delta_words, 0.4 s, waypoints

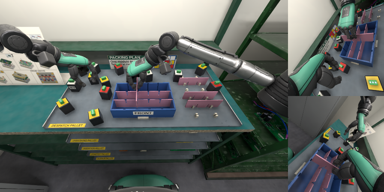R -30 331 349, -2 100 8, -100 -2 1, 0, tips 15 41 124, 23 54 126, 6 55 125, -10 42 58, -22 41 52. L -233 300 346, 0 100 0, -63 0 -77, 25, tips 15 -27 124, 23 -67 125, 6 -67 125, -10 -41 66, -21 -39 59. Base. Head -1 43. Camera 461, 0 75 66, 100 0 0

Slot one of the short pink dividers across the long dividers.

R down 13 near 2 tipaway 1 open 1t501507498i499495498m500497498r500500500l500500500 L right 0t500500500i500500500m500501500r500500500l500501499
